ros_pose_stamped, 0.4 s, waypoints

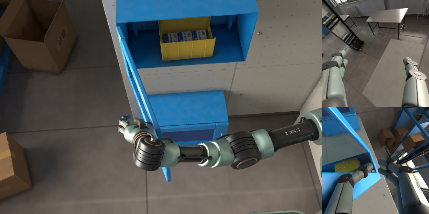R 723 -292 1427, 26 -75 -61, 95 8 31, 11, tips 0 -15 146, 12 14 146, -12 13 146. L 432 608 1584, 56 58 -59, 45 -82 -37, 126, tips 0 75 145, 12 -74 147, -12 -74 147. Camera 605 206 2386, 2 -49 -87, -100 5 -5
right_pose: {position: {x: 0.7229, y: -0.2918, z: 1.4271}, orientation: {x: 0.655, y: 0.614, z: -0.177, w: 0.404}}
right_gripper: {position: 0.0114}
right_thumb: {thumb_x: 0.0000, thumb_y: -0.0148, thumb_z: 0.1456}
right_index: {index_x: 0.0115, index_y: 0.0138, index_z: 0.1463}
right_middle: {middle_x: -0.0115, middle_y: 0.0134, middle_z: 0.1464}
left_pose: {position: {x: 0.4322, y: 0.6080, z: 1.5844}, orientation: {x: -0.881, y: -0.143, z: -0.363, w: 0.268}}
left_gripper: {position: 0.1261}
left_thumb: {thumb_x: 0.0000, thumb_y: 0.0751, thumb_z: 0.1454}
left_index: {index_x: 0.0115, index_y: -0.0741, index_z: 0.1465}
left_middle: {middle_x: -0.0115, middle_y: -0.0741, middle_z: 0.1465}

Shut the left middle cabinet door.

right_pose: {position: {x: 0.6572, y: -0.3149, z: 1.4321}, orientation: {x: 0.651, y: 0.588, z: -0.217, w: 0.428}}
right_gripper: {position: 0.0115}
right_thumb: {thumb_x: 0.0000, thumb_y: -0.0148, thumb_z: 0.1459}
right_index: {index_x: 0.0115, index_y: 0.0144, index_z: 0.1466}
right_middle: {middle_x: -0.0115, middle_y: 0.0137, middle_z: 0.1465}
left_pose: {position: {x: 0.4318, y: 0.6078, z: 1.5847}, orientation: {x: -0.880, y: -0.143, z: -0.364, w: 0.268}}
